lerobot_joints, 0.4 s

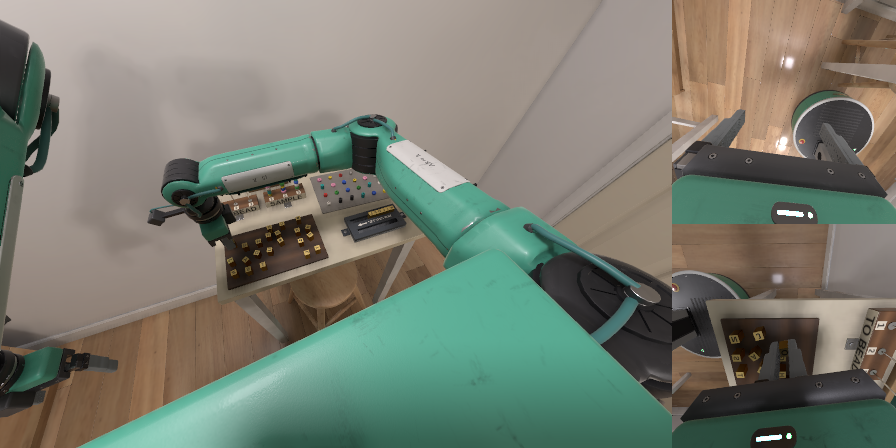R joints 82 6 -91 90 -98 89 -11, 525 96 58, 0 -1 -100, 100 10 0, 13. L joints 116 -14 133 135 96 47 67, 344 421 32, 0 0 -100, 0 -100 0, 110. Torso joints 557. Base. Head -24 53. Camera 123 -30 559, 54 -25 -80, -41 -91 0
{"right_j1.pos": 82.3, "right_j2.pos": 5.7, "right_j3.pos": -91.1, "right_j4.pos": 90.1, "right_j5.pos": -97.9, "right_j6.pos": 88.6, "right_j7.pos": -11.0, "right_grip.pos": 12, "left_j1.pos": 116.1, "left_j2.pos": -14.2, "left_j3.pos": 133.5, "left_j4.pos": 135.0, "left_j5.pos": 96.3, "left_j6.pos": 46.9, "left_j7.pos": 66.7, "left_grip.pos": 100, "t1.pos": 556.9, "forward.pos": 0.0, "left.pos": 0.0, "turn_left.pos": 0.0, "pan.pos": -24.4, "tilt.pos": 53.1}

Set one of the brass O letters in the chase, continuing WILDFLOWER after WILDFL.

{"right_j1.pos": 83.5, "right_j2.pos": 15.7, "right_j3.pos": -90.1, "right_j4.pos": 100.4, "right_j5.pos": -96.8, "right_j6.pos": 89.8, "right_j7.pos": -9.1, "right_grip.pos": 0, "left_j1.pos": 116.2, "left_j2.pos": -14.2, "left_j3.pos": 133.5, "left_j4.pos": 135.0, "left_j5.pos": 96.4, "left_j6.pos": 46.9, "left_j7.pos": 66.7, "left_grip.pos": 100, "t1.pos": 556.9, "forward.pos": 0.1, "left.pos": 0.0, "turn_left.pos": 0.0, "pan.pos": -24.3, "tilt.pos": 53.1}
